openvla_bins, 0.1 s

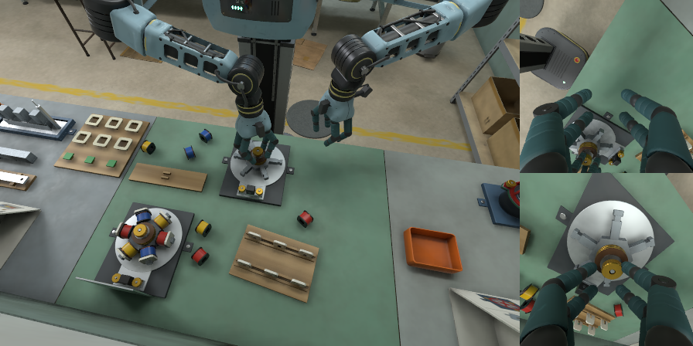R -8 -54 698, 10 68 73, 89 -38 24, 31, tips 18 -20 131, 19 27 132, -19 21 131, -19 -21 131. L 184 -110 694, 0 53 85, 42 77 -48, 38, tips 19 27 131, 19 -27 131, -19 -27 131, -19 27 131. Base. Camera 647, 0 -53 -85

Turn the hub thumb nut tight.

131 122 132 128 128 128 55 128 128 128 128 128 128 128 128 128 128 128 128 129 129 128 128 128 128 88 128 128 128 128 128 128 128 128 128 128 128 128 128 128 128
